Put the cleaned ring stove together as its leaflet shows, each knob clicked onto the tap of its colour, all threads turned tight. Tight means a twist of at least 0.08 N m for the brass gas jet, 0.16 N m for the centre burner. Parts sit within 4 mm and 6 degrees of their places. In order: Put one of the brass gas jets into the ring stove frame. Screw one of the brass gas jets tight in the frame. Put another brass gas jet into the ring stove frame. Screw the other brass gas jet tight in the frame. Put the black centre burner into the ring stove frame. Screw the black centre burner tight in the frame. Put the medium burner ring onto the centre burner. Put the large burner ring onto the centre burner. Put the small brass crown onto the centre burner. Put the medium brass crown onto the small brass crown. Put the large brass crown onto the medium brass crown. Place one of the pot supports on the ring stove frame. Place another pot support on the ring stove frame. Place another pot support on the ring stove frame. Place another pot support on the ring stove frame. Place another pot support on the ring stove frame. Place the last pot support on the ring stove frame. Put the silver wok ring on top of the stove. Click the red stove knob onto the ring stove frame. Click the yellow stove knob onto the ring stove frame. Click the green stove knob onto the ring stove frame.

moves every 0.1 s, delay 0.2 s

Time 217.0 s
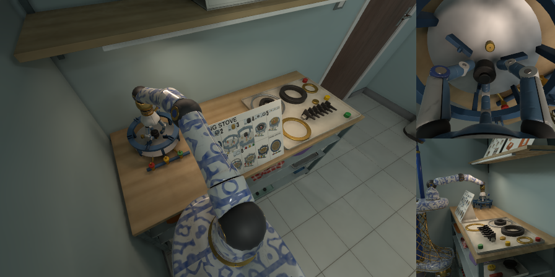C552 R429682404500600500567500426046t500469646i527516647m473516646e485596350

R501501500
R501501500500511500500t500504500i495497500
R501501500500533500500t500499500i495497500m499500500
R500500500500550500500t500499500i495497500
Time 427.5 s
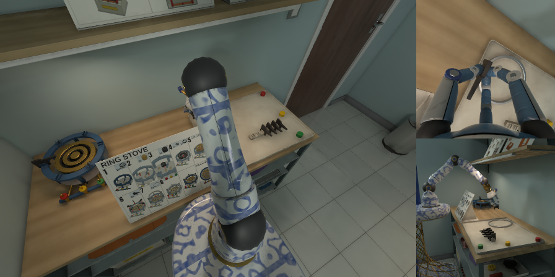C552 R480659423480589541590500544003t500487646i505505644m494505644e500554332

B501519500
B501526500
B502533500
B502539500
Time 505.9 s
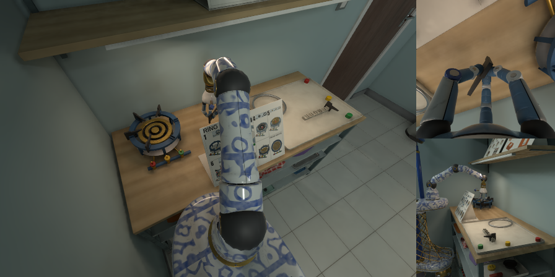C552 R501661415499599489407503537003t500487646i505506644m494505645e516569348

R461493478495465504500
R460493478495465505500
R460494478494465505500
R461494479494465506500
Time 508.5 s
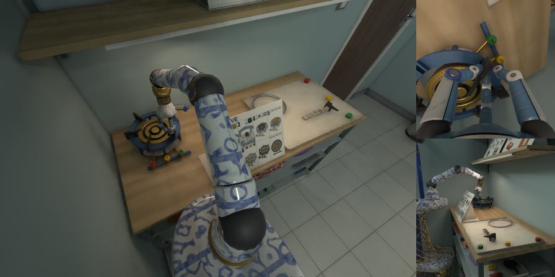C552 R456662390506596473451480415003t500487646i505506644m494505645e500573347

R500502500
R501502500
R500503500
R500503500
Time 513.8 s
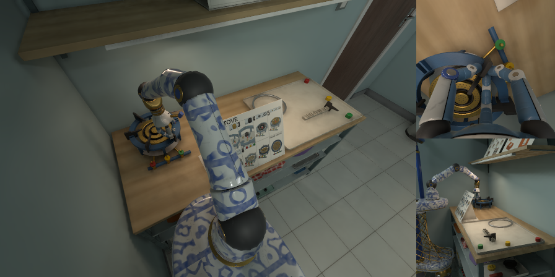C552 R455666388519598494450505414016t500480646i511509645m488508645e493566340

R500488500
Ri502500500
hold
R500500500
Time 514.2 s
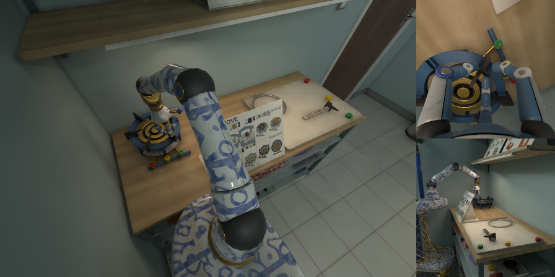C552 R455660388519598494450505414029t500477646i519511646m481511646e494564339

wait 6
R503490501501502500500t500497500i504502500m496502500
R508482505502505500500
R520485512505514501500
R531494520507523501500
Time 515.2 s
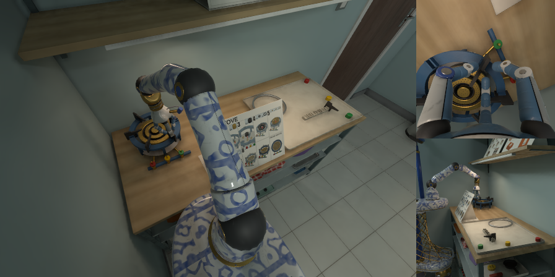C552 R456658388519598494448505415032t500476646i521512646m479512646e495562338

R538501524508529502500
R541505526509532503500
R542507526509533503500
R542507526509533503500
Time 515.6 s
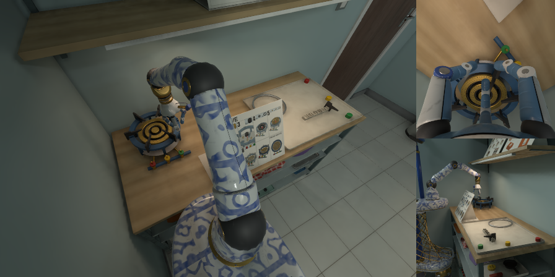C552 R468656397515599498422511438037t500474646i523513646m477513646e502559338

R541508526509533504500
R542508527508532504500
R542508526507532505500
R542508527507533506500
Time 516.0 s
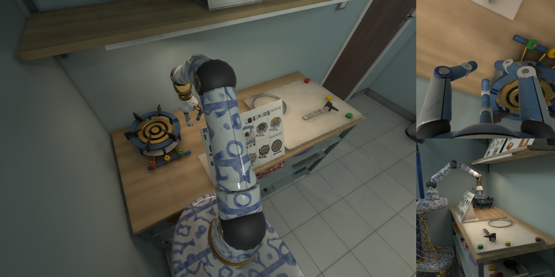C552 R485659408510599504402511482037t500474646i523513646m477513646e508560340

R541508526507533506500
R541508526507532506500
R539508525506531506500
R537508523505529506500
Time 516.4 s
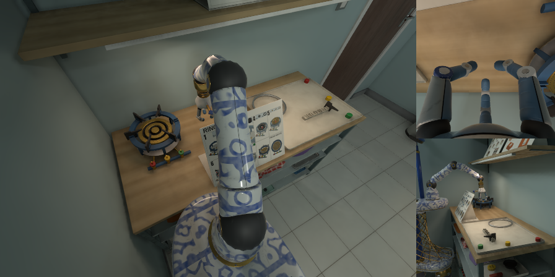C552 R503663420505599510404502530037t500474646i523513646m477513646e515563344

R531506519504524506500
R526505516504520505500
R518503512503515503500
R513502508502510502500
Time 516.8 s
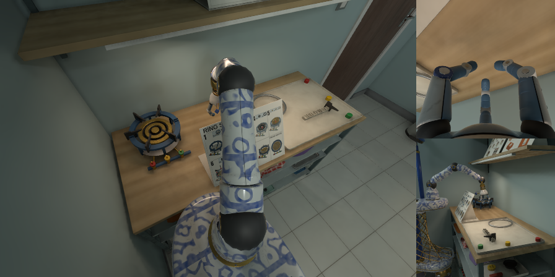C552 R517666429501599514423492563037t500474646i523513646m477513646e521568347

R507501504501505501500
hold
hold
hold
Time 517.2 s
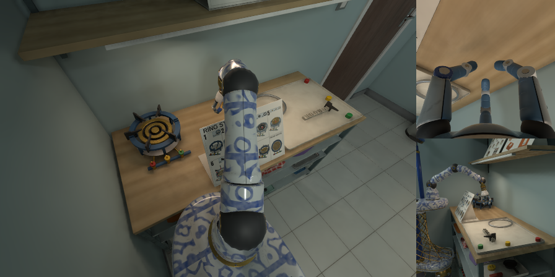C552 R522667432501599516432488573037t500474646i523513646m477513646e522570348

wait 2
B500497500
B500492500
B499485500
B499478500
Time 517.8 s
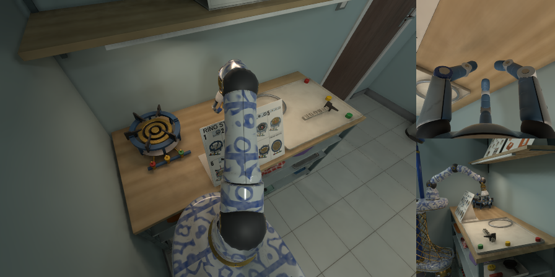C552 R522666432501599517432488572037t500474646i523513646m477513646e523570349

B499472500
B498467500
B498462500
B498457500
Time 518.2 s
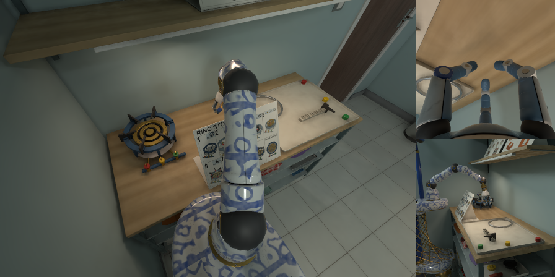C552 R522667432501599517432488572037t500474646i523513646m477513646e524570349

B498453500
B497448500
B497445500
B497443500
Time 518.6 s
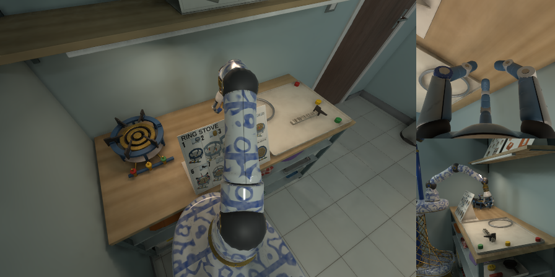C552 R522667432501599517432488572037t500474646i523513646m477513646e525570349

B497443500
B497441500
B497440500
B497441500
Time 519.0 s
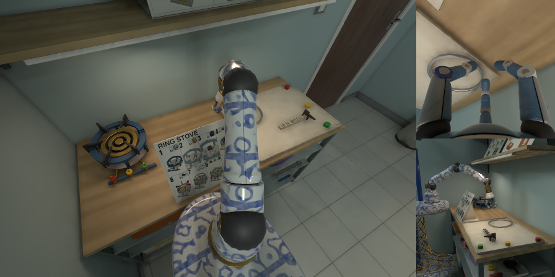C552 R522667432501599517432488572037t500474646i523513646m477513646e525570349

B498443500
B498444500
B497447500
B497450500
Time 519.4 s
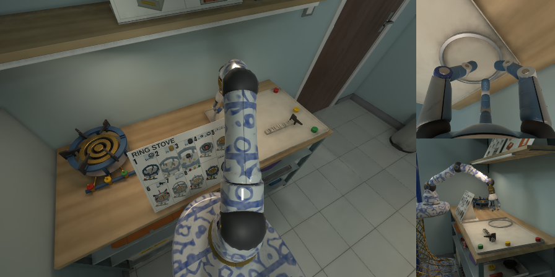C552 R522666432501599517432488572037t500474646i523513646m477513646e525570349

B498454500
B498458500
B498464500
B498470500
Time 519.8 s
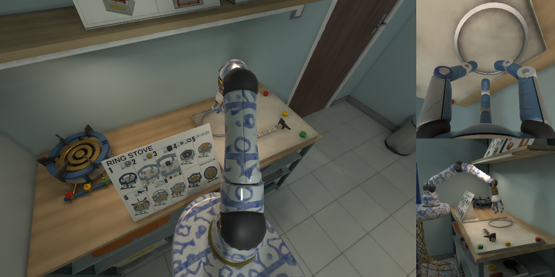C552 R522667432501599517432488572037t500474646i523513646m477513646e524570349

B499475500
B499481500
B500487500
hold
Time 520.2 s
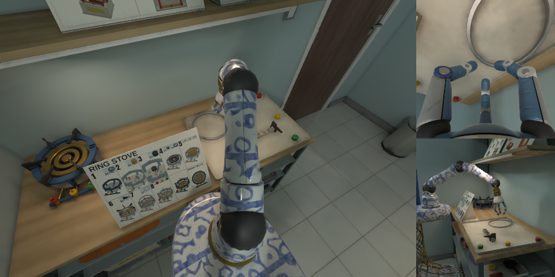C552 R521667432501599517432488572037t500474646i523513646m477513646e523570348

hold
hold
hold
hold
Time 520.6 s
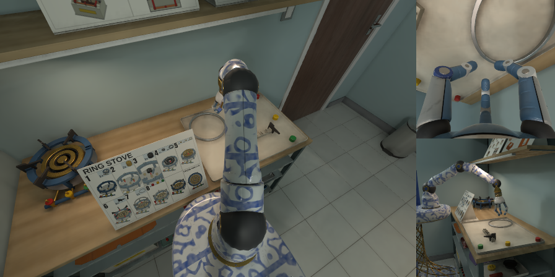C552 R522667432501599517432488572037t500474646i523513646m477513646e522570348

hold
R512500497501509502500
R526500495502519505500
R539500493503527508500
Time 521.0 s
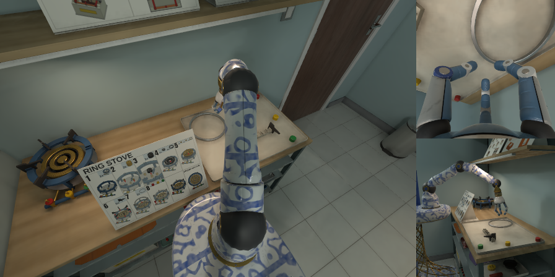C552 R522667432501599517433488573037t500474646i523513646m477513646e523569348

R544500493503530510500
R547501492503533511500
R548500491503534511500
R548500491502534512500
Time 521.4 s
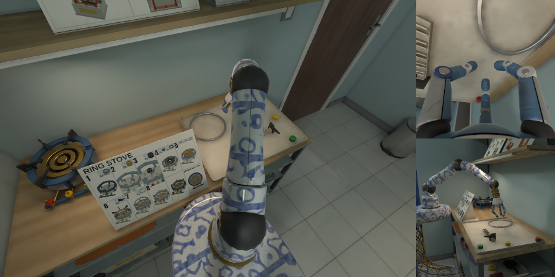C552 R538667429496598521468479592037t500474646i523513646m477513646e532566345

R548500491502534512500
R549502491501534513500
R549501491501533514500
R549501492501533514500
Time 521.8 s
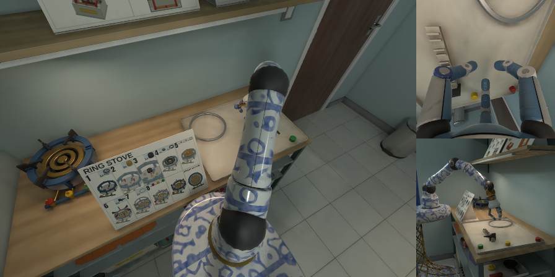C552 R558667426491596527519475595037t500474646i523513646m477513646e543565342

R548501492500533514500
R546502492500532515500
R545503492499531515500
R541505493499527513500
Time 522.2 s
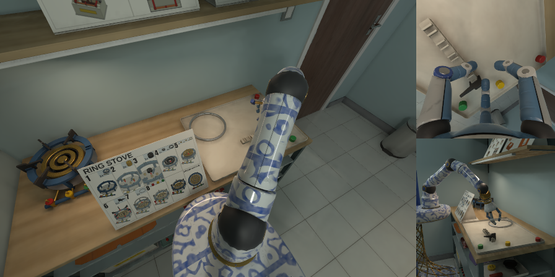C552 R578668423486593533565484574037t500474646i523513646m477513646e554569340

R532507494499522511500
R519510496500514507500
R509511498
R502508500
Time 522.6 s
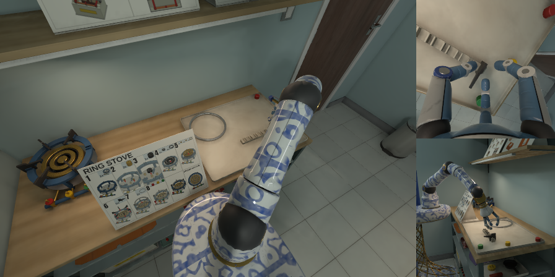C552 R593670420482591537589499546037t500474646i523513646m477513646e562575339

R501503500500500500500
hold
R500500500
hold
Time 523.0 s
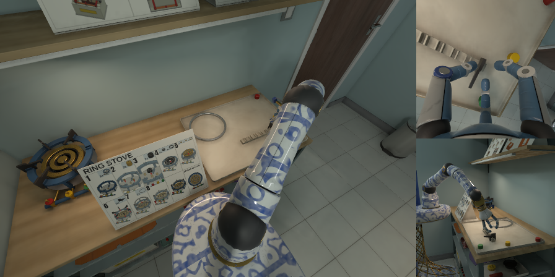C552 R594673420481591538590500544037t500474646i523513646m477513646e563576339

hold
R499507500
R498514500
R498519500
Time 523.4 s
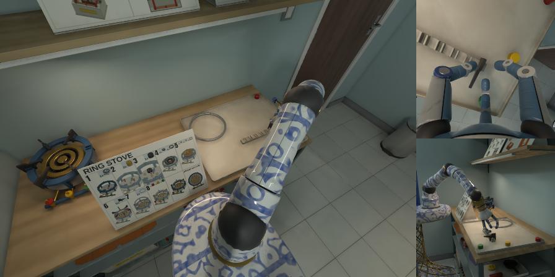C552 R594673420481591538590500544037t500474646i523513646m477513646e563577340

R499519500
R500517500
R500513500
R500507500
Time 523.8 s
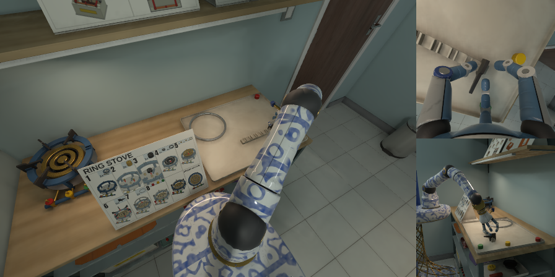C552 R594681420481591538590500544037t500474646i523513646m477513646e564581341

hold
hold
hold
hold
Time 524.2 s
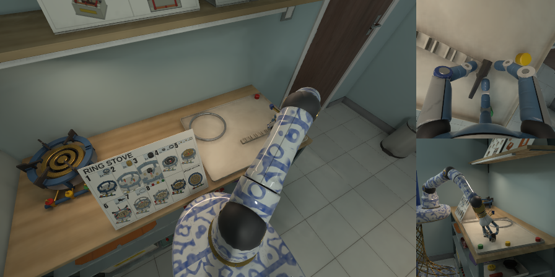C552 R594683420481591538590500544037t500474646i523513646m477513646e565582341

R500500500t500502500i498499500m502499500
R500501500t500504500i496498500m504498500
hold
R500501500t500504500i496498500m504498500
R500501499t500504500i496498500m504498500
R500501499t500504500m504498500
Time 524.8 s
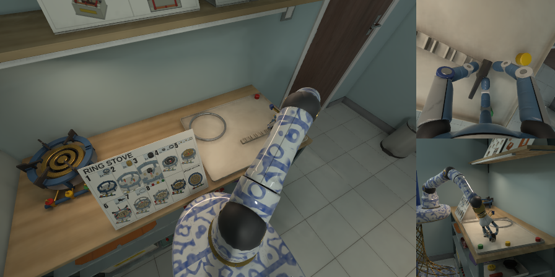C552 R594684420481591538590500544029t500478646i520511646m480511646e565582341

R500501500t500504500i496498500m504498500
R500501500t500504500i496498500m504497500
R500501500t500504500m504497500
R500501500t500504500i496498500m504497500
